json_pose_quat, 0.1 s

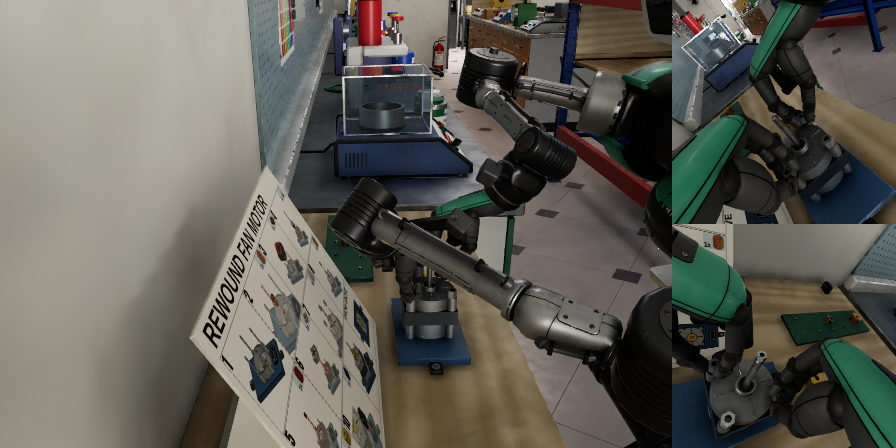R 434 -28 953, 16 14 -98, 71 -70 1, 2, tips 15 38 124, 24 54 125, 6 56 125, -10 43 56, -22 42 51. L 496 32 952, -14 -16 -98, 24 95 -19, 1, tips 16 -38 124, 25 -55 126, 6 -53 125, -10 -43 56, -22 -41 51. Base. Camera 573 762 1363, 3 -92 -39, -100 -2 -3
{"right": {"position": [0.434, -0.028, 0.953], "rotation": [0.035, -0.918, -0.383, -0.099], "gripper": 0.002, "thumb": [0.015, 0.038, 0.124], "index": [0.024, 0.054, 0.125], "middle": [0.006, 0.056, 0.125], "ring": [-0.010, 0.043, 0.056], "little": [-0.022, 0.042, 0.051]}, "left": {"position": [0.496, 0.032, 0.952], "rotation": [0.059, -0.126, -0.986, 0.089], "gripper": 0.001, "thumb": [0.016, -0.038, 0.124], "index": [0.025, -0.055, 0.126], "middle": [0.006, -0.053, 0.125], "ring": [-0.010, -0.043, 0.056], "little": [-0.022, -0.041, 0.051]}, "base": [0.000, 0.000, 0.000]}

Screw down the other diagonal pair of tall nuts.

{"right": {"position": [0.431, -0.028, 0.956], "rotation": [0.036, -0.918, -0.383, -0.099], "gripper": 0.000, "thumb": [0.017, 0.050, 0.120], "index": [0.023, 0.048, 0.123], "middle": [0.006, 0.049, 0.122], "little": [-0.021, 0.042, 0.050]}, "left": {"position": [0.494, 0.032, 0.952], "rotation": [0.060, -0.127, -0.986, 0.087], "gripper": 0.000, "thumb": [0.015, -0.050, 0.120], "index": [0.022, -0.046, 0.122], "middle": [0.006, -0.050, 0.123], "ring": [-0.010, -0.042, 0.056], "little": [-0.021, -0.041, 0.052]}}
